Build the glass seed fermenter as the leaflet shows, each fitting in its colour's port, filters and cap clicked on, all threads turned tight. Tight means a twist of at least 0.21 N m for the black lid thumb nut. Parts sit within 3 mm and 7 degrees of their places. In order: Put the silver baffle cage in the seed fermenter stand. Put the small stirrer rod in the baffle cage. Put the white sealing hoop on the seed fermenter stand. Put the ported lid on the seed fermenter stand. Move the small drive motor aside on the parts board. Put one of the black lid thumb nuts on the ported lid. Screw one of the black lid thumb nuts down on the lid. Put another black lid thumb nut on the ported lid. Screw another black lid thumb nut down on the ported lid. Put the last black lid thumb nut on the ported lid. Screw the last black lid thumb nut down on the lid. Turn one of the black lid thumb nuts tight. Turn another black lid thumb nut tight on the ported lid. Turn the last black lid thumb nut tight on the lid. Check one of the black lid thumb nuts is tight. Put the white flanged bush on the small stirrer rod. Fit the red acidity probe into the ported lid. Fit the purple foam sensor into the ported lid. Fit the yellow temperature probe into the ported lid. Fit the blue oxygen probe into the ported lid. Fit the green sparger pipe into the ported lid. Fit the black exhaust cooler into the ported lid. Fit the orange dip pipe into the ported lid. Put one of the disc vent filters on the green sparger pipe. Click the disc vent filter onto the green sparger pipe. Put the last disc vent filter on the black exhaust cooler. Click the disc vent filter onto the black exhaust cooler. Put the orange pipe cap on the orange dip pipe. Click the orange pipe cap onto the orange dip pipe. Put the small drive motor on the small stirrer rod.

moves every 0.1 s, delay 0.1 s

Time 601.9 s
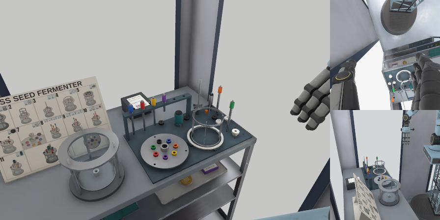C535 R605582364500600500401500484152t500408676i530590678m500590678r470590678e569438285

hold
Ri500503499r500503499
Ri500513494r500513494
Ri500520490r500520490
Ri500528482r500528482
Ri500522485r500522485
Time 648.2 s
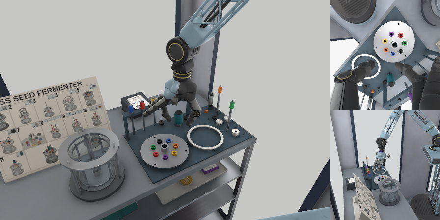C535 R515632422498600500406498533055t500460676i530625657m500538678r470625657e574479368

R549517522500501499500
R549517521500502498500e525514508
R547520521
R538524517
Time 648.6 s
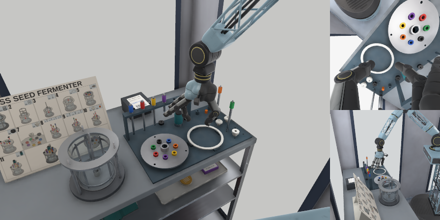C535 R532638430500600500406500535055t500460676i530625657m500538678r470625657e582483370

R523529510
R509529504
R502523501
R500515500
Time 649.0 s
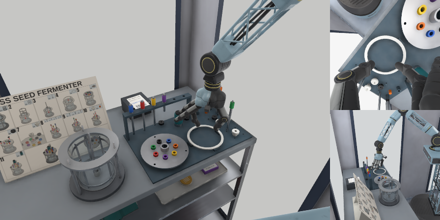C535 R541649434500600500406500535055t500460676i530625657m500538678r470625657e587491375

R501509500
R499505500
R499503500
hold
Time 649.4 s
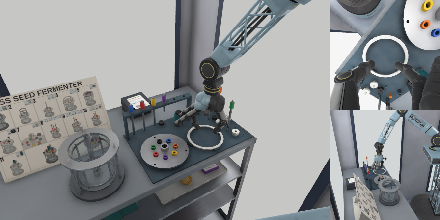C535 R541653434500600500406500535055t500460676i530625657m500538678r470625657e586494378

hold
hold
R500500500
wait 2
Rt500497501i500498502m500503501r500499502
Rt500484504i500490507m500515503r500491507
Rt500465504i500478515m500534503r500478515
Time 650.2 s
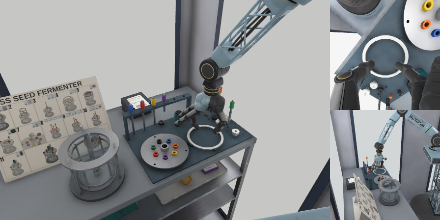C535 R541653434500600500406500535057t500459677i530624658m500539679r470625657e586494378

Rt500453500i500475517m500540501r500472518
Rt500463498i500475514m500538497r500479512
Rt500478496m500524496r500490504
Rt500488496r500499499
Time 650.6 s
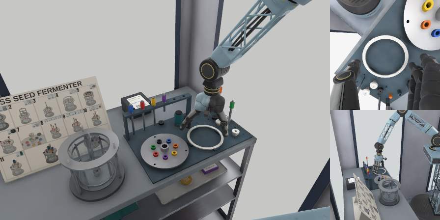C535 R541653434500600500406500535149t500414679i530594677m500587680r470589681e586494378

Ri500497501r500504497
Rm500501499r500505496
R500505500
R499513500
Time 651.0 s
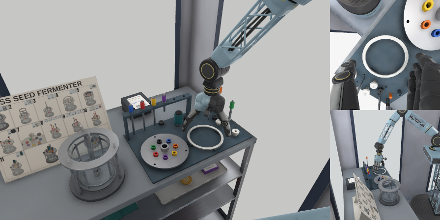C535 R541654434500600500406500535152t500407676i530591678m500590678r470589680e586494378

R499519500r500502498
R499518500
R500514500
R500511500
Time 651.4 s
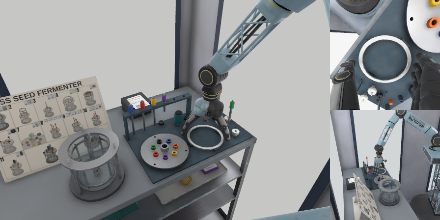C535 R541660434500600500406500535152t500407676i530591678m500590678r470591678e584499381

R500509500
R500506500
R500503500
R500502500
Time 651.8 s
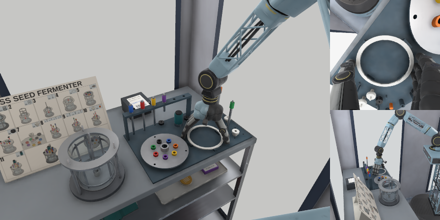C535 R541663434500600500406500535152t500407676i530591678m500590678r470591678e583501382

hold
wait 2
R500501500
R500502500t500501500
R500503499
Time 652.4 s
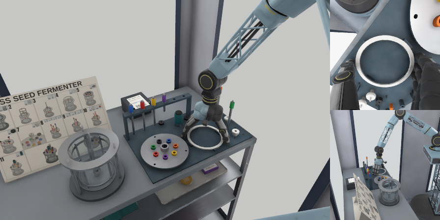C535 R541664434500600500406500535152t500407676i530591678m500591678r470591678e583501383

hold
Rr500499500
hold
R500502500t500502501
hold
Rt500504501i500498500m500497500r500497500
R500500500t500507500i500495500m500494500r500494500
R500499500
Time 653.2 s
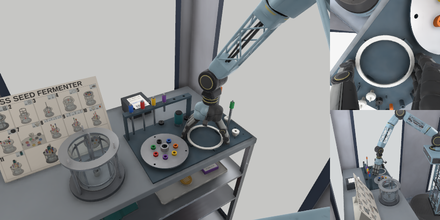C535 R541664434500600500406500535152t500407675i530591678m500590678r470590677e583501383

R500499500t500505501i500494501m500497501r500494501
Rt500500501i500495500m500499501r500494500
Rt500499501i500495500r500494500
Ri500495500r500495500
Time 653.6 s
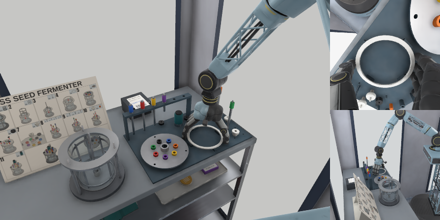C535 R541664434500600500406500535152t500409675i530584678m500589677r470583678e583501382

Ri500495500r500501501
Ri500495500
Rt500506502i500499500m500497501r500496501
Rt500511504i500498501m500495502r500493501
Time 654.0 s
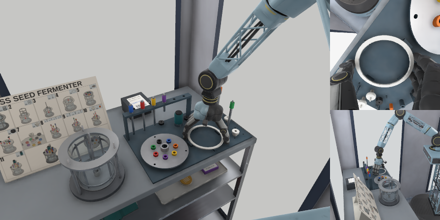C535 R541664434500600500406500535152t500407675i530580678m500588678r470583678e583501382

Rt500516505i500495502m500493502r500491501
Ri500492503m500492503
R500498499i500492502
R500490500r500492502e505495496
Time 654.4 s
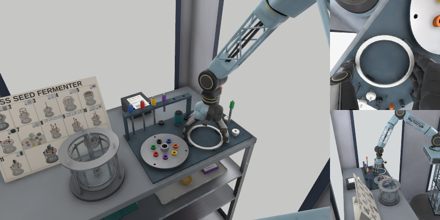C535 R541664434500600500406500535152t500410676i530581678m500587678r470581678e583501382

R500480500e507489492
R500473500m500492502e507484489
R498471499500501500500
R489470495500507500500
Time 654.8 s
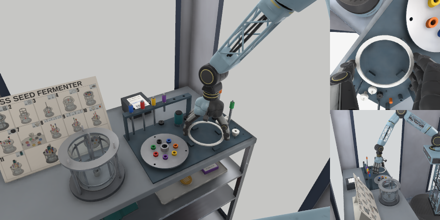C535 R540656434500600500406500535152t500410676i530580678m500587678r470581678e585495378

R479469490499513500500
R465472484499520500500
R456476481499525500500
R452478479500528499500
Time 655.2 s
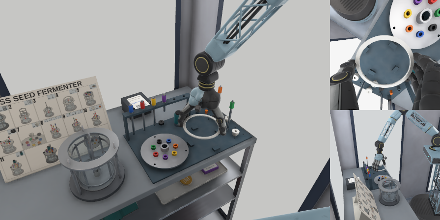C535 R533645431500600500414500550152t500410676i530580678m500587678r470580678e579487374

R451478478500529499500e458479485
R452478478500528500500e462481484
R452478478499528500500
R452478478499528500500
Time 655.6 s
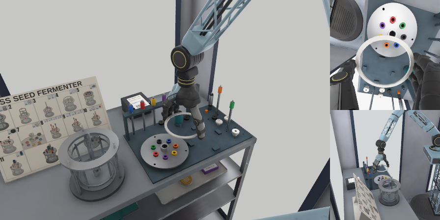C535 R513636422500600501440500580152t500410676i530580678m500587678r470580678e562478367

R451478478499528500500
R452478478500528500500
R453479478500528500500
R452479478500527500500
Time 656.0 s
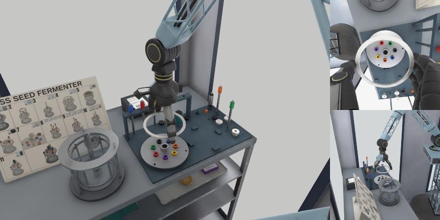C535 R494627413500600500477500597152t500410676i530580678m500587678r470580678e546471359

R452478479500527500500e470490478
R452478479500528500500e471492478
R453478479500528500500e471493478
R452478478500528500500e471493477
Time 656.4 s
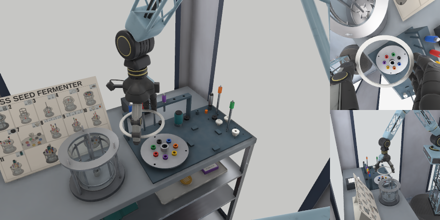C535 R474618404500600500516500599152t500410676i530580678m500587678r470580678e533467349

R452478478500528500500
R452478478500528500500
R452478479500528500500
R452479478500528500500
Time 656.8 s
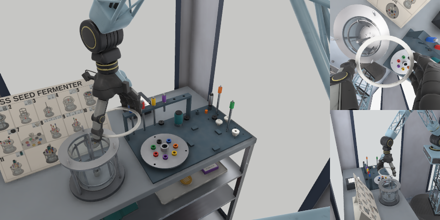C535 R452608393500600500558500582152t500410676i530580678m500587678r470580678e519464337

R454482479500527500500
R465498484500520500500
R478516490500513500500
R491529496
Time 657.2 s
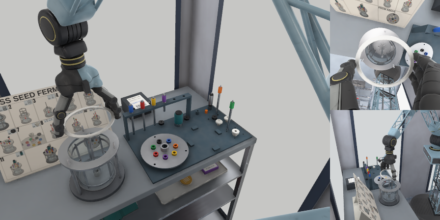C535 R436604385501600500581500558152t500410676i530580678m500587678r470580678e508466332

R497530499500502501500
R501525500
R501519500e496508509
R501512500
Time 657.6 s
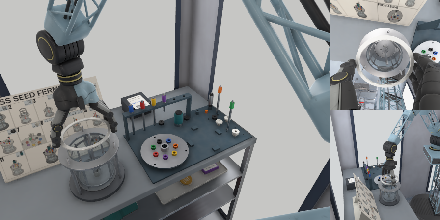C535 R434615385500600500584500555152t500410676i530580678m500587678r470580678e505470334

R501507500
R501504500
R500503500
hold
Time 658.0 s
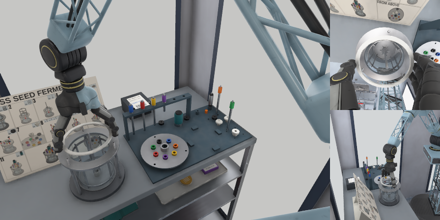C535 R434619385500600500583500555152t500410676i530580678m500587678r470580678e504472336

hold
hold
hold
R500505500
R499511500
